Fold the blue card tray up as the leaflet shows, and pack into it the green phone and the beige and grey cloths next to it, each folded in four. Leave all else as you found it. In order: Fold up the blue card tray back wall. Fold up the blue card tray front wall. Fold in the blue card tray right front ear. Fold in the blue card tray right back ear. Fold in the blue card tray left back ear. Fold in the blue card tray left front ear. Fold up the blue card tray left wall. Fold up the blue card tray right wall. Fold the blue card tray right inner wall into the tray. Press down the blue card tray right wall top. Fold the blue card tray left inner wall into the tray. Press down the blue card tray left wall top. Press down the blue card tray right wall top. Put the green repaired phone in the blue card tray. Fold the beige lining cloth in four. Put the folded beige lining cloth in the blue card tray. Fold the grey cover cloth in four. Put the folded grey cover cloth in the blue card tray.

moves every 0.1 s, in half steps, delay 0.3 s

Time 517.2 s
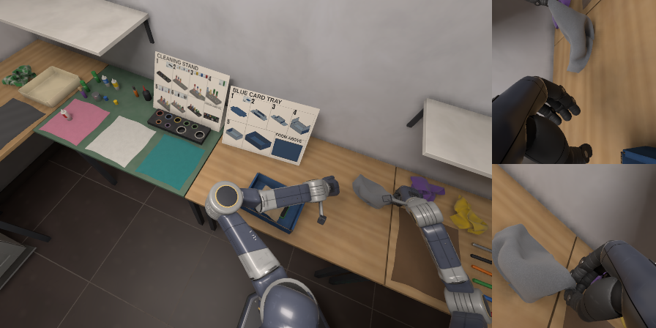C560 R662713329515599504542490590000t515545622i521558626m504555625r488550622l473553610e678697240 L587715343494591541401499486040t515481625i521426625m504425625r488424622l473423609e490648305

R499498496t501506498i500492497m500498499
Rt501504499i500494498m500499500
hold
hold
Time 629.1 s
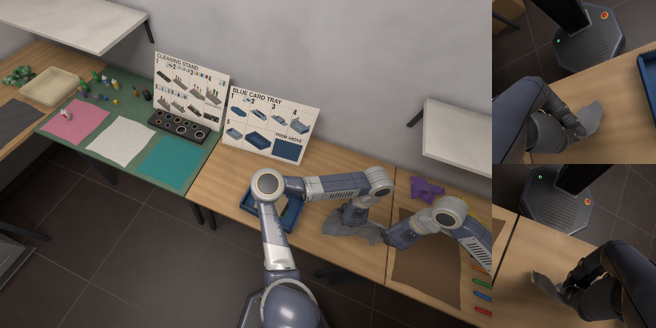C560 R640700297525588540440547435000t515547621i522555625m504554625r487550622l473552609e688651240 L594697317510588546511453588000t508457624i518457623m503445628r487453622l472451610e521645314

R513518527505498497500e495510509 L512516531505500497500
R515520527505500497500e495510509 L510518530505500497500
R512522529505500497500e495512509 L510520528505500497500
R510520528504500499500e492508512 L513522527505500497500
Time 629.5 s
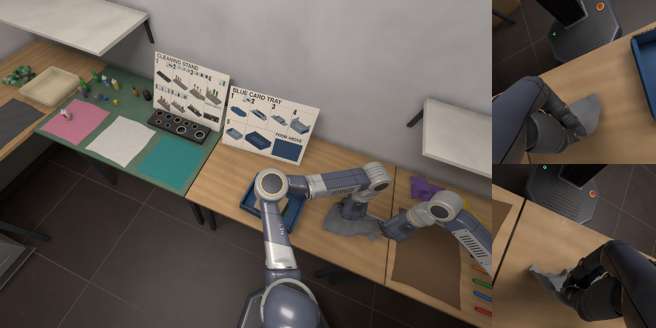C560 R643704304526587543442549436000t515547621i522555625m504554625r487550622l473552609e687653243 L598701325511586549511450586000t508457624i518457623m503445628r487453622l472451610e524647315

R511520526504500499500 L513522527505500497500
R511518526507500498500 L513522527505502497500
R511520526 L513522527505502497500
R513522527505498497500 L511524526505500497500
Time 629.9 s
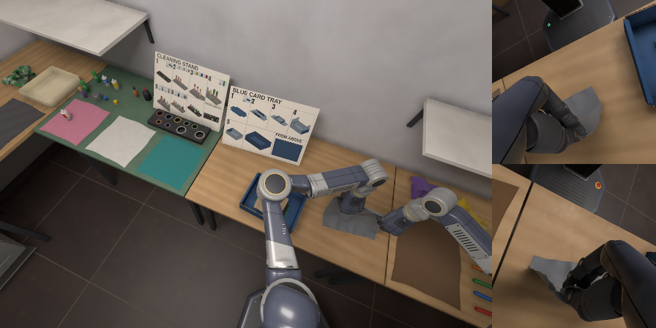C560 R646708310527585545442552437000t515547621i522555625m504554625r487550622l473552609e686655244 L600705331513585551510447584000t508457624i518457623m503445628r487453622l472451610e526649315

R511524524505498497500 L509526526505500497500
R511522524505500497500 L510526524505502497500
R511522526507500498500 L512526522507500498500
R511524524507500498500 L510524522507500498500e516506501
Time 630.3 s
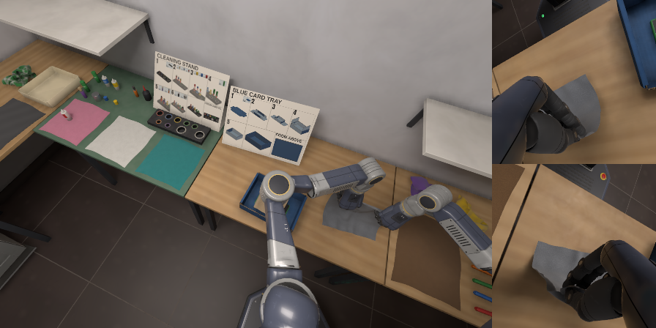C560 R649714318528583549443555439000t515547621i522555625m504554625r487550622l473552609e685659247 L603712338515583554509444582000t508457624i518457623m503445628r487453622l472451610e529654316

R510524522505500497500 L508522521
R507520517505500497500 L507520519503500497500
R504514514 L504516514
R503508509 L502508509502500499500
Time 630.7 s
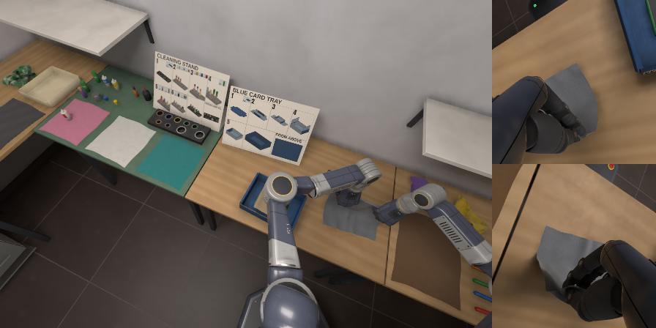C560 R651718323529580552444558441000t515547621i522555625m504554625r487550622l473552609e684661248 L606717343516580558509441580000t508457624i518457623m503445628r487453622l472451610e531655316

L501504502
hold
hold
hold
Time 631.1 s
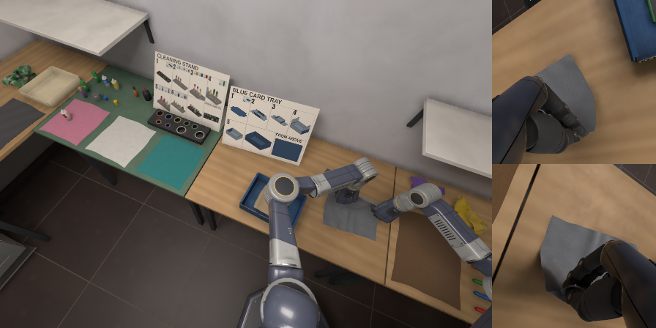C560 R653722327530579553445560442000t515547621i522555625m504554625r487550622l473552609e683663249 L607720347517579559508439579000t508457624i518456623m503445628r487453622l472451610e532657316

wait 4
R499496496500498500500 L498498493
R497496489e503496497 L496498486
R495500482500498500500e506492493 L492498479499498502500
R495502475498496501500e506498493 L490502472498494501500
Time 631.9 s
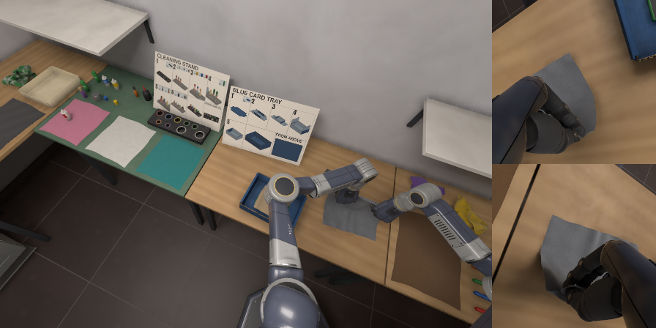C560 R653722327530579554445560442000t515547621i522555625m504554625r487550622l473552609e683663249 L607721347517579559508439579000t508457624i518456623m503445628r487453622l472451610e532658316

R495504474496496501500 L491504466498494501500
R495506475498494501500 L494506465498494501500
R495508475498494501500 L493510467496494501500
R497510476498496501500 L493512469496494501500e494504500
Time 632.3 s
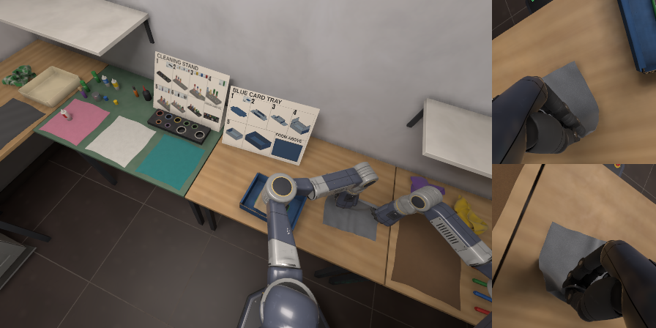C560 R652722322528580553446559440000t515547621i522555625m504554625r487550622l473552609e685662247 L605721341514580559506440580000t508457624i518457623m503445628r487453622l472451610e530658316

R496516478496496501500 L491516468498494501500e494504500
R496522478496494501500 L491522468498496501500e494510500
R498524479498494501500 L492526470498496501500e494514500
R499524481498496501500 L494526473498494501500e500512500
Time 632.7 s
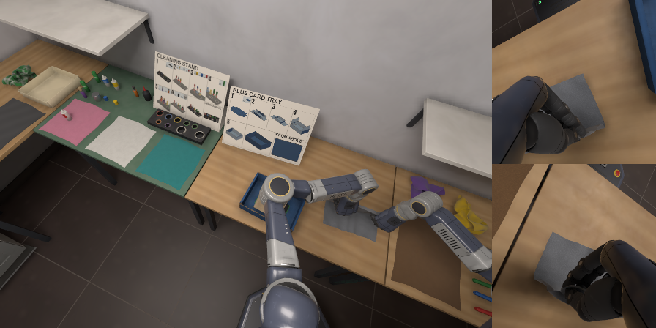C560 R651725317525581552448557436000t515547621i522555625m504554625r487550622l473552609e686663245 L604724334511581557503442582000t508457624i518457623m503445628r487453622l472451610e528658316

R497526482498496501500 L494528473496494501500
R497526482498496501500 L493528475496496501500
R495526482496496501500 L492528477498496501500
R495528482496496501500 L492528477498496501500
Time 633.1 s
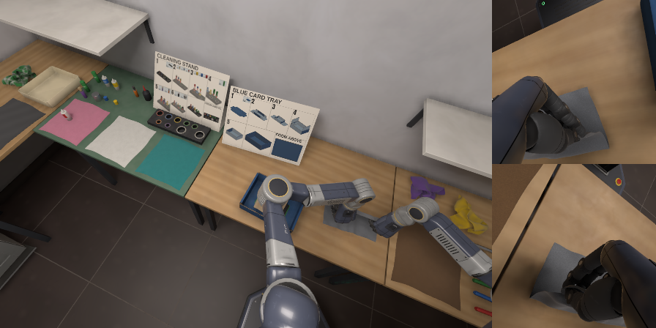C560 R651731313522583551450555433000t515547621i522555625m504554625r487550622l473552609e688667242 L602730328508583555501444583000t508457624i518457623m503445628r487453622l472451610e528661316

R494528484498496501500 L492526477496496501500
R496526486498498501500 L494526479496496501500
R496524484496498501500 L494526479496496501500
R498522485496498501500 L495524482496496501500e504510499
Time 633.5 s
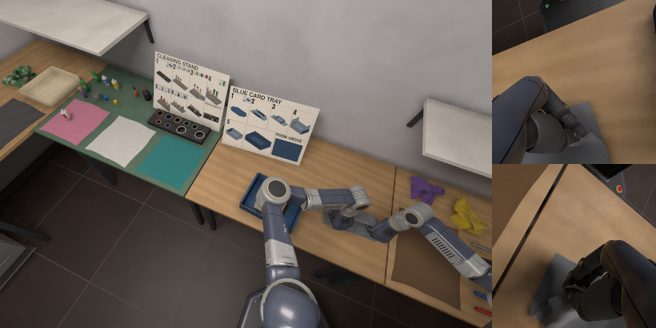C560 R650738310520584550452553430000t515547621i522555625m504554625r487550622l473552609e688671241 L601737323506584554499446584000t508457624i518457623m503445628r487453622l472451610e527665316

R497516489496498501500 L495520488496498501500
R498510493 L497514491
R499506496498500501500
hold
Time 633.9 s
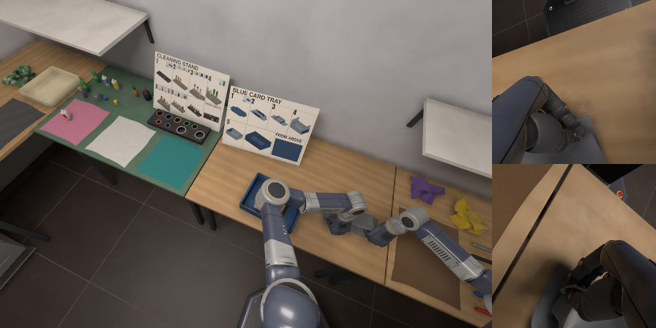C560 R649742307519586548452551428000t515547621i522555625m504554625r487550622l473552609e688673240 L600742320504586551497449586000t508457624i518457623m503445628r487453622l472451610e527667316

hold
hold
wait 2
L498500499
hold
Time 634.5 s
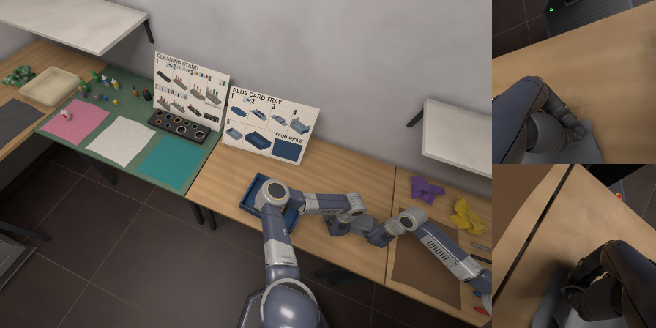C560 R649744307518587546452549427000t515547621i522555625m504554625r487550622l472552609e688674241 L600743319504586551497449586000t508457624i518457623m503445628r487452622l472451610e527668316

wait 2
R502492501 L499492502
R503486505502500499500 L502486507
R506480508504500499500e501482504 L505478512502500499500
R509472513504500499500e501480504 L505472518504502499500
R510468516504502499500 L508466523504502499500
R511466520504502499500 L510464524504502499500
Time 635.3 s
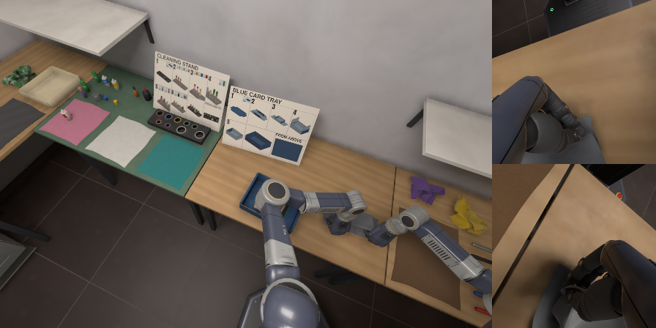C560 R650742308519586547452550428000t515547621i522555625m504554625r487550622l472552610e688673241 L600741320504586551497449586000t508457624i518457623m503445628r487452622l472451610e527668316

R512466522505502497500 L509464526504502499500
R511464524505502497500 L508466528505502497500
R513466525505502497500 L508466530507502498500e510480501
R513468525506502500500 L509468532506502500500e513480498
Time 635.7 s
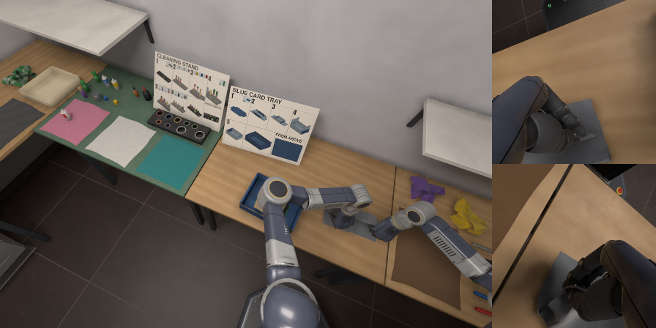C560 R653734313520584550452553430000t515547621i522555625m504554625r487550622l472553610e688668242 L603733326506584554498446584000t508457624i518457623m503445628r487452623l472451610e529664316

R515470526506500500500 L509470532504502499500e513486500
R515474527505500497500 L509472532505502497500e513486500
R513478527505502497500 L509478532
R511482524 L508484530504502499500
